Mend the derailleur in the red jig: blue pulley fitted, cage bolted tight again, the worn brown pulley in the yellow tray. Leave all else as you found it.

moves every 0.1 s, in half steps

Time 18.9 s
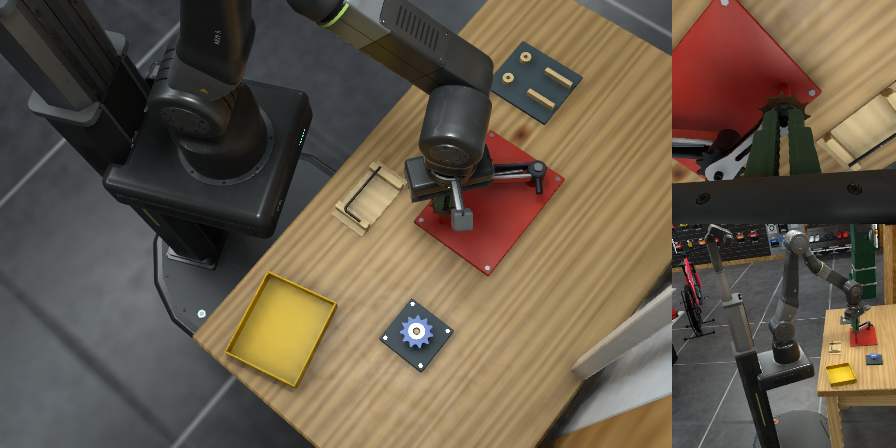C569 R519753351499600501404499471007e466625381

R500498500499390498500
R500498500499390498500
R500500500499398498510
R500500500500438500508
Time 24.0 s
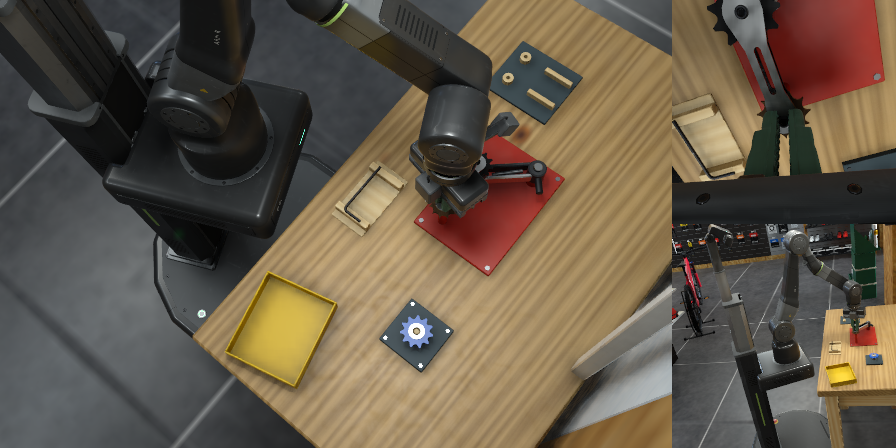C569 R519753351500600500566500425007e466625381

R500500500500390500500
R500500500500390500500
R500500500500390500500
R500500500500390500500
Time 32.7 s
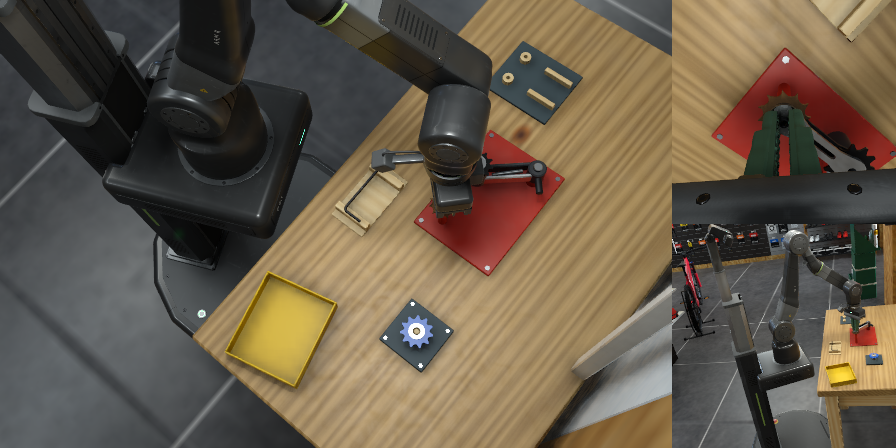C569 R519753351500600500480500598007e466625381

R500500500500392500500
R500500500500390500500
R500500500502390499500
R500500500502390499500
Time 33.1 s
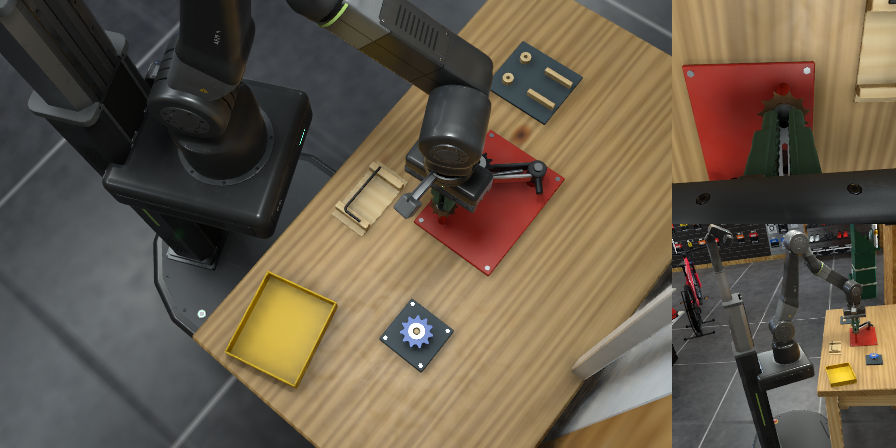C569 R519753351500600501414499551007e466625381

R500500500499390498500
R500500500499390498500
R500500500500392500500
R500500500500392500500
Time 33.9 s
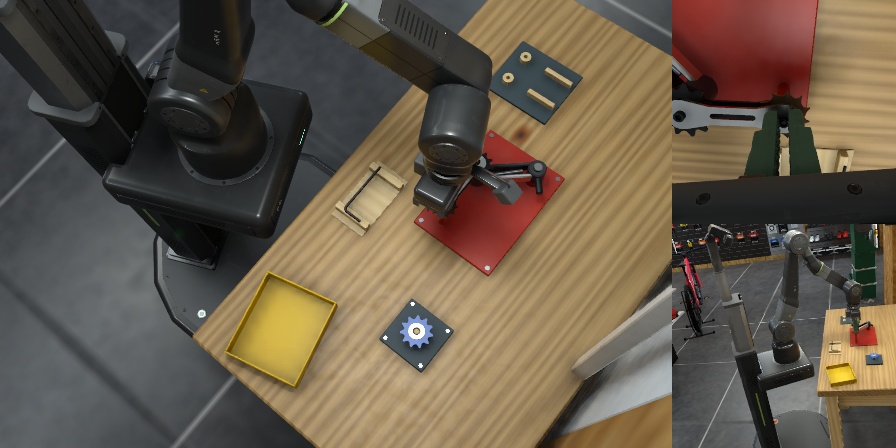C569 R519753351500600500451500413009e466625381

hold
hold
R500498500500508500500
R500498500500546500500
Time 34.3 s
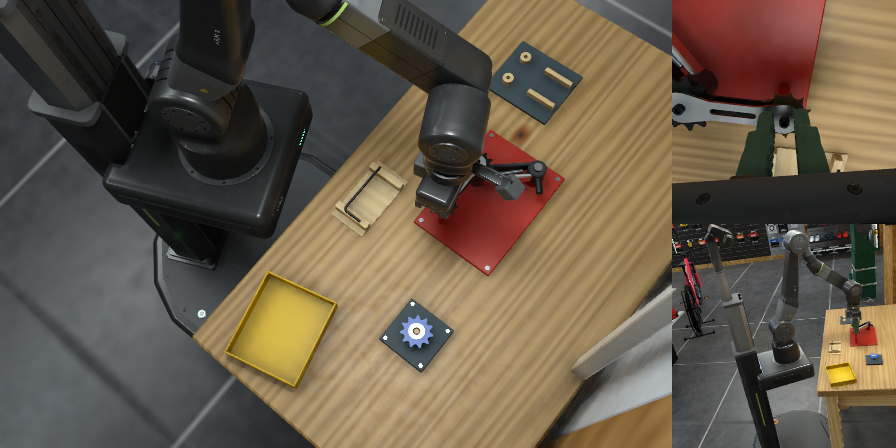C569 R519753351500600500449500414015e466625381

R498500501500588500500
R498500501500606500500
R498500501500610500500
R498498501500610500500
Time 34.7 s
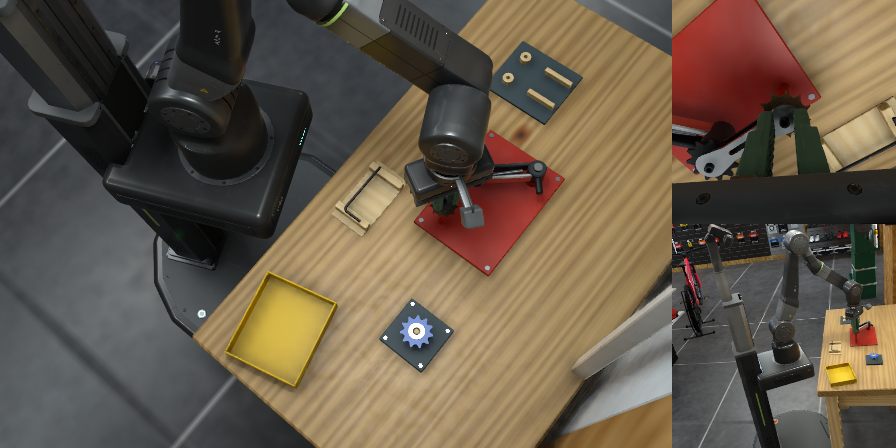C569 R519753351500600500403500477015e466625381

R498498501500610500500
R500498500500610500500
R500500500500610500500
R498500501500608500500
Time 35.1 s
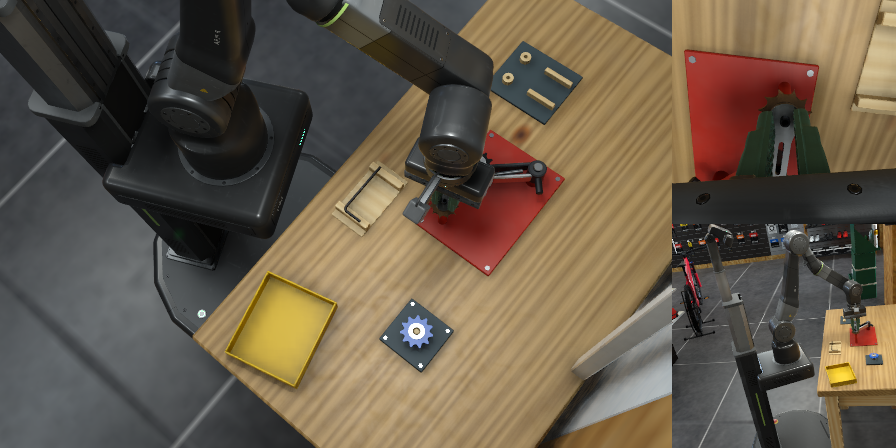C569 R519753351500600500418500557015e466625381

R498500501500608500500
R498498501500610500500
R497498499500610500500
R497500499500610500500
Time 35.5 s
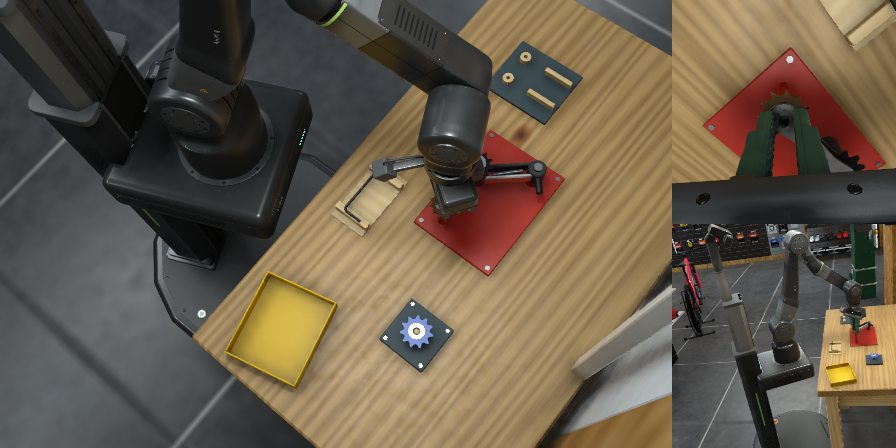C569 R519753351500600500487500599015e466625381

R498500501500610500500
R498500501500608500500
R500498500500608500500
R500498500500610500500
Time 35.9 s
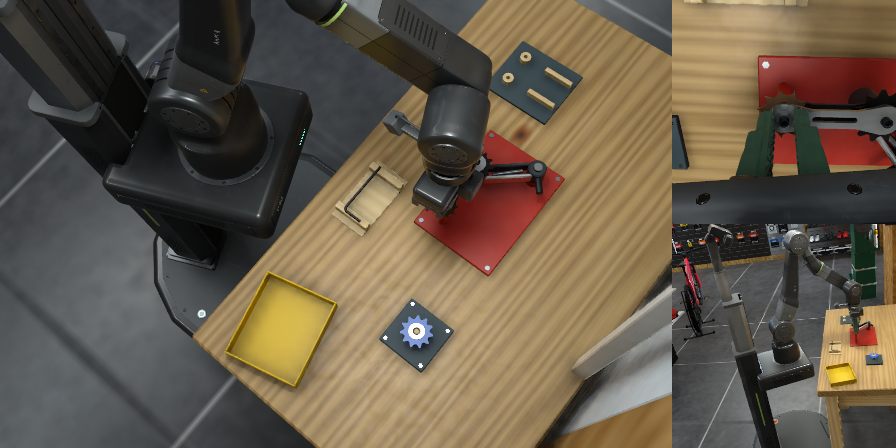C569 R519753351500600500564500577015e466625381

R498500501500610500500
R498500501500610500500
R498500501500610500500
R498498501500610500500
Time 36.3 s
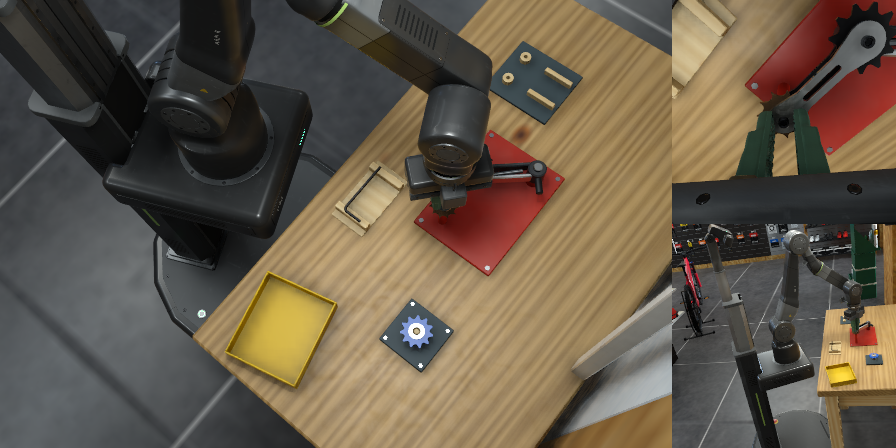C569 R519753351500600500600500503015e466625381

R498498501500608500500
R500498500500608500500
R500500500500610500500
R498500501500610500500
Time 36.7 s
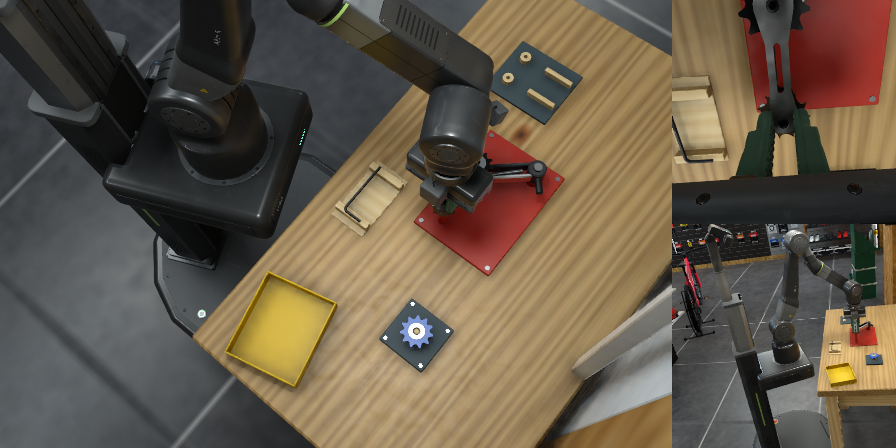C569 R519753351500600500570501428015e466625381

R498500501499610498500
R498498501499610498500
R498498501500602500500
R500500500500562500500
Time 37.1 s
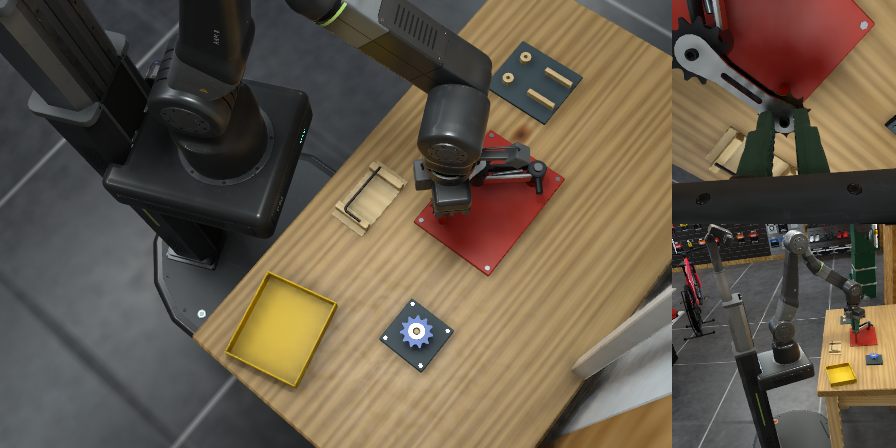C569 R519753351500600500500500400015e466625381

R500500500500522500500
hold
R498498501500500500485
hold
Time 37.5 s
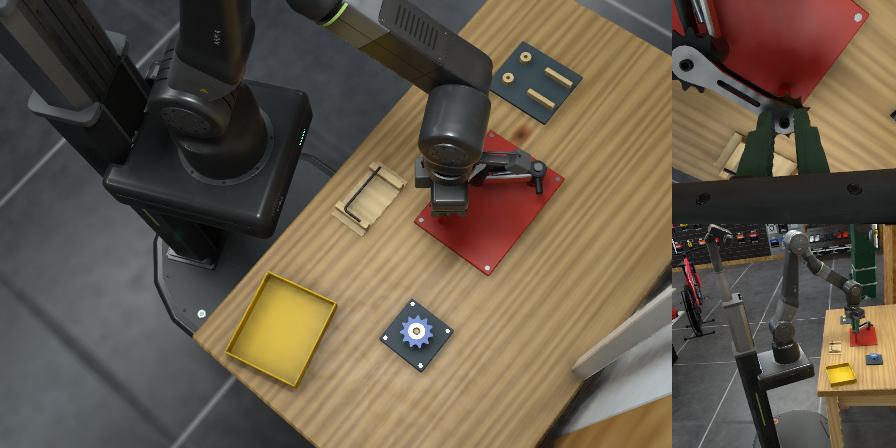C569 R519753351500600500496500400013e466625381

hold
R498500501
hold
hold
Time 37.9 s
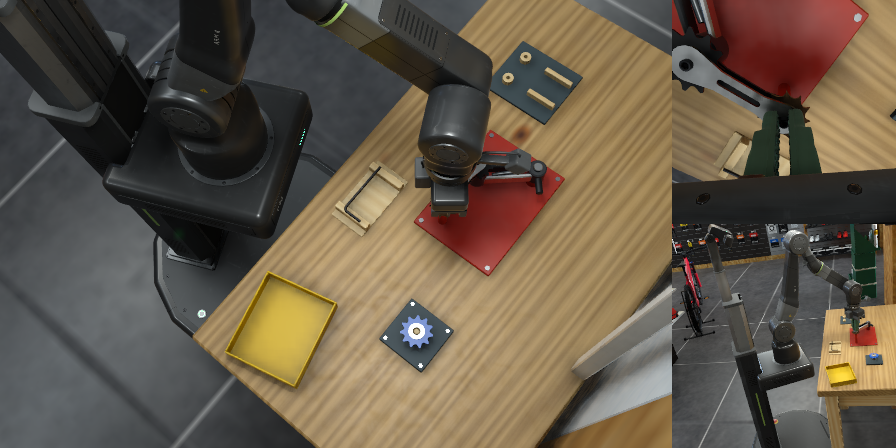C569 R519753351500600500496500400007e466625381

R498500501500452500500
R498500501500406500500
R498500501500392500500
R498500501500392500500
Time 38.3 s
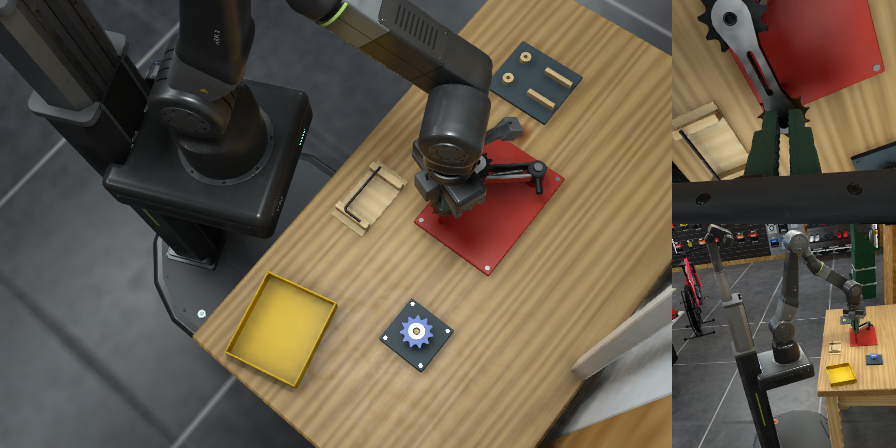C569 R519753351500600500558500419007e466625381

R498500501500390500500
R498500501500390500500
R497500499500392500500
R499500498500392500500
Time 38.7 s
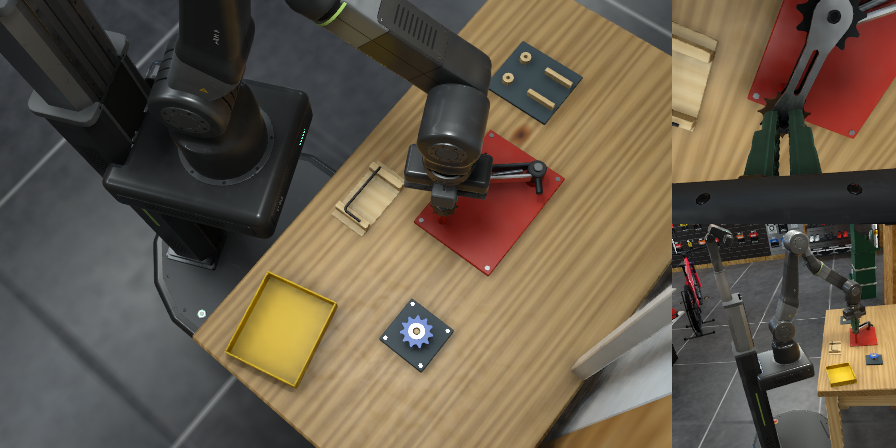C569 R519753351500600500599500488007e465625381

R500500500500390500500
R500500500500390500500
R500500500500390500500
R500500500500390500500
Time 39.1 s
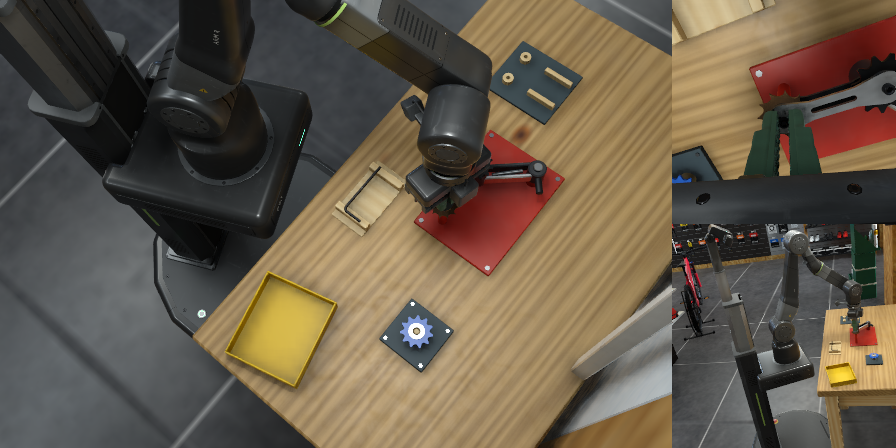C569 R519753351500600500575500566007e466625381

R500500500500390500500
R500500500500390500500
R500500500499392498500
R500500500499392498500
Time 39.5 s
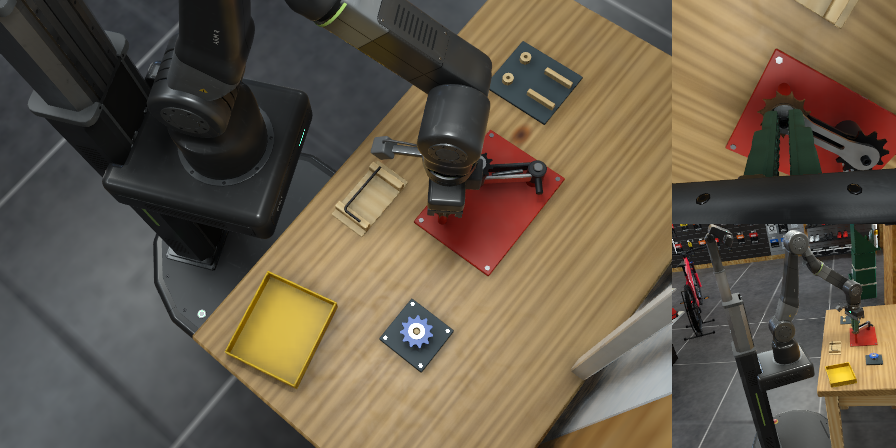C569 R519753351500600500502500600007e466625381

R500500500500390500500
R500500500500390500500
R500500500500390500500
R501500502500390500500
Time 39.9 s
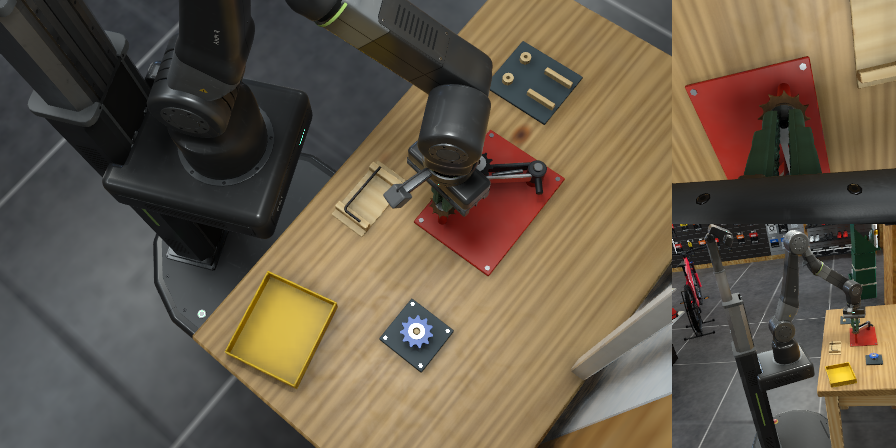C569 R519753351499600500427500568007e466625381

R501500502500392500500
R501500502502392499500
R501500502502390499500
R499500503499390498500
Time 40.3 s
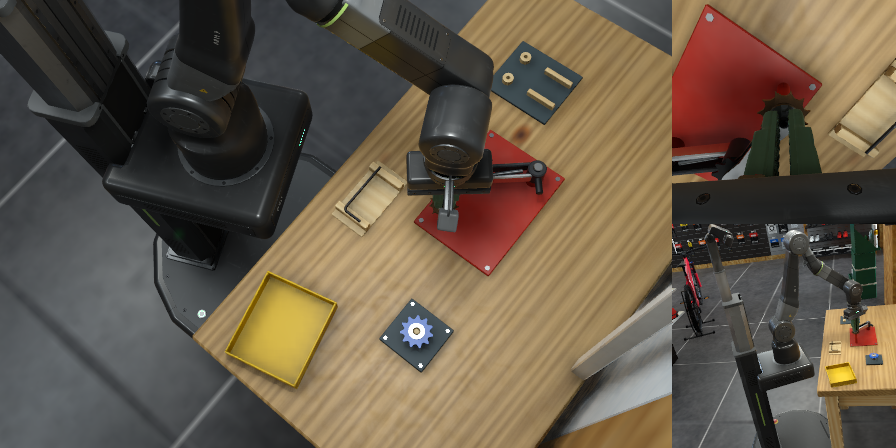C569 R519753351499600500400499491007e466625381

R499500503499390498500
R498500501502390499500
R498500501502392499500
R498500501500398500500
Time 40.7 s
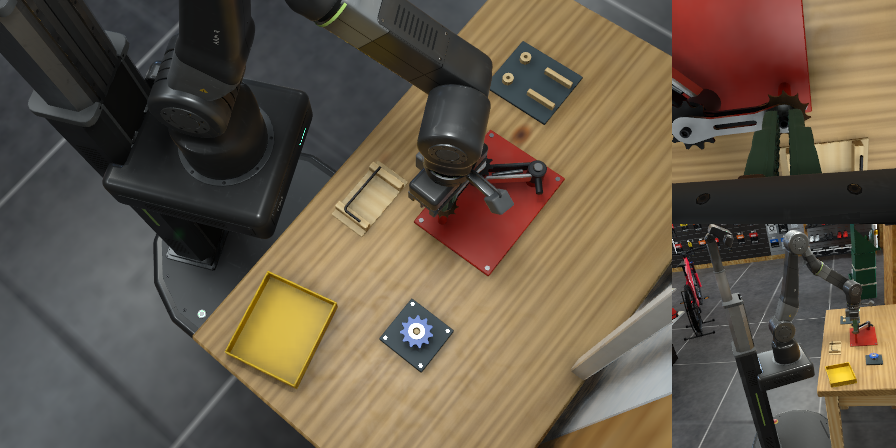C569 R519753351500600500439500421007e465625381

R498496501500436500500
R498494501500478500500
hold
hold
hold
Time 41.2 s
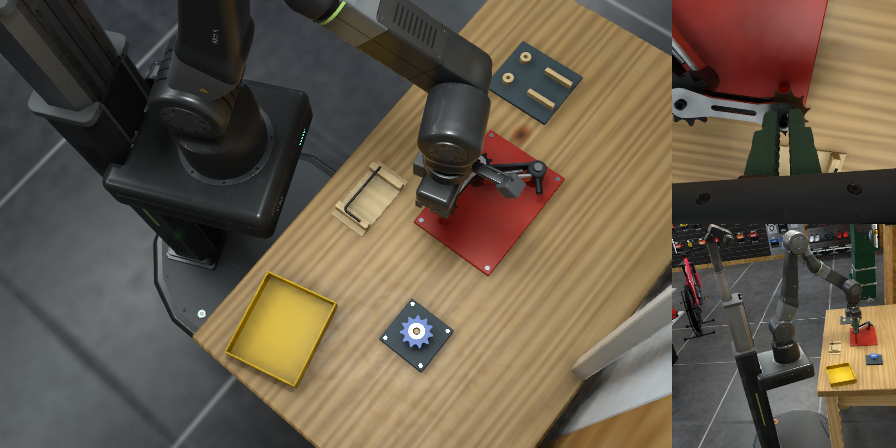C569 R519752351500600500455500411007e465625381

R500488500500502500500
R501478502500506500500
R502472508500512500500
R508472520500520500500
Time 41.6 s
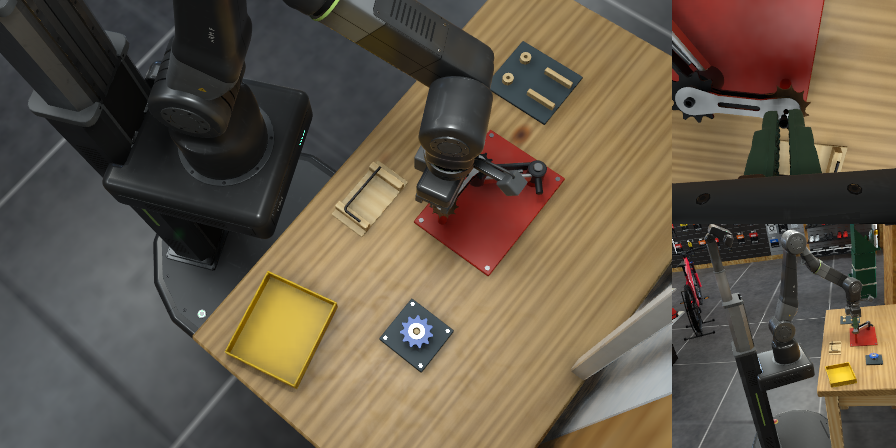C569 R519748351500600500451500413007e462624382

R526480550500526500500
R541490578500528500500
R547496590500532500500
R547498590502534499500
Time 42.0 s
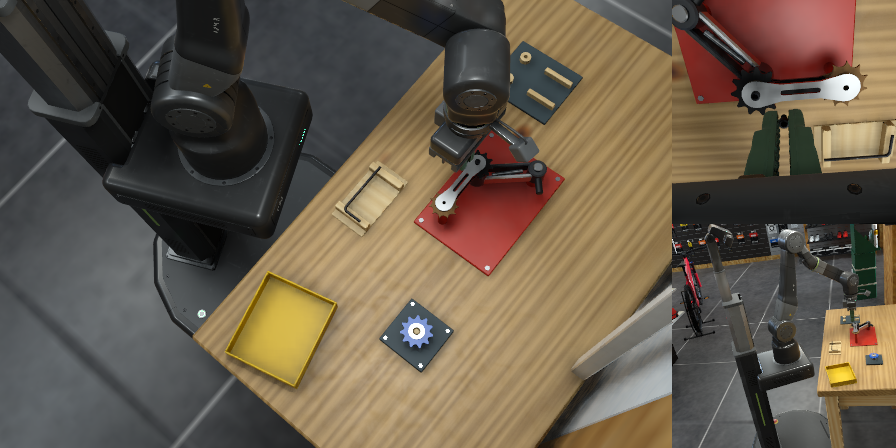C569 R527745366500600499433499426007e463624388

R547500590502534499500
R545500591502536499500
R548500592502536499500
R547500590500534500500
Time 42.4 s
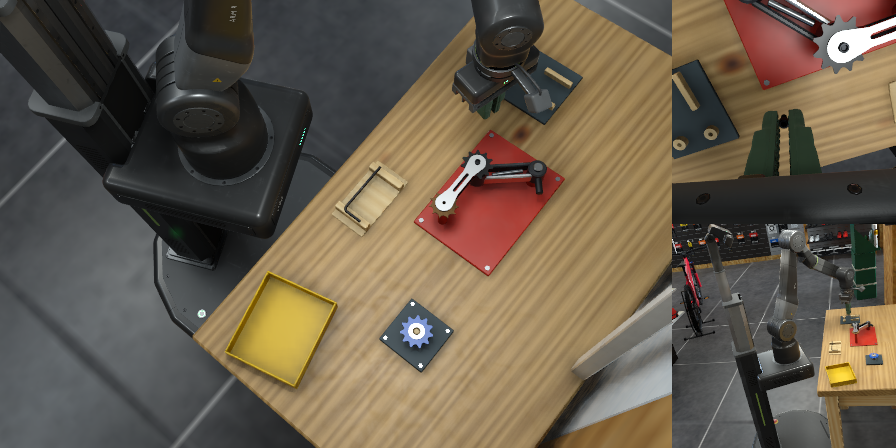C569 R538745386500600500415500447007e469626395

R547500590500534500500
R546502589502536499500
R540516576502536499500
R532534560502534499500
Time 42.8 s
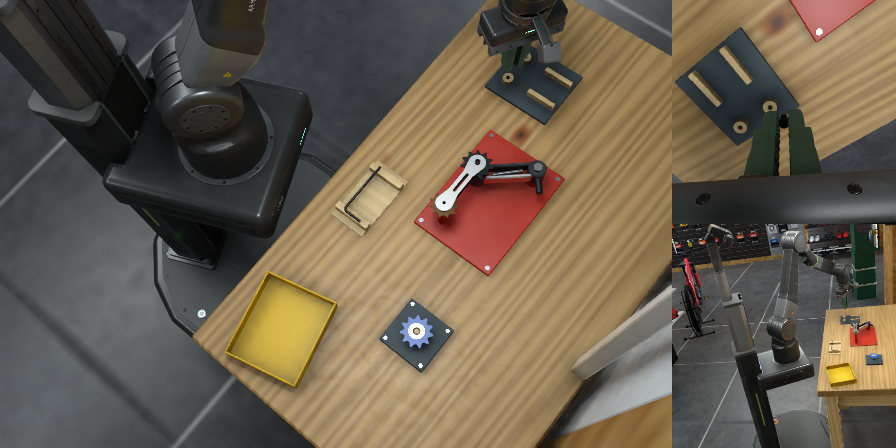C569 R548747405500600499404499471007e477630403

R519556535502532499500
R505570513502530499500
R498562501502522499500
R497544499500512500500
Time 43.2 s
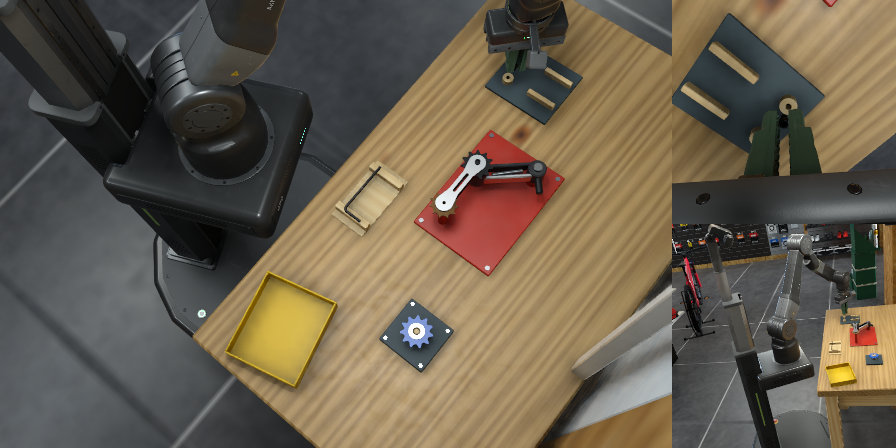C569 R551761410500600500400500492007e486636407

R497522499500506500500
hold
R496498497
hold
